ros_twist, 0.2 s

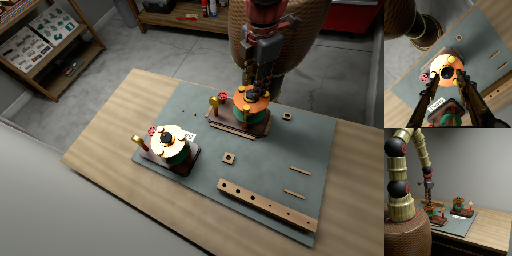R 415 208 222, 0 0 -100, 32 95 0, 45. Base. Camera 753 421 668, -22 -47 -85, -72 67 -19

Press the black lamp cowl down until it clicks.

twist: {linear: {x: -0.002, y: -0.001, z: 0.001}, angular: {x: 0.00, y: 0.00, z: 0.00}}
gripper: {position: 0.045}
cmd_vel: {linear: {x: 0.000, y: 0.000}, angular: {z: 0.00}}
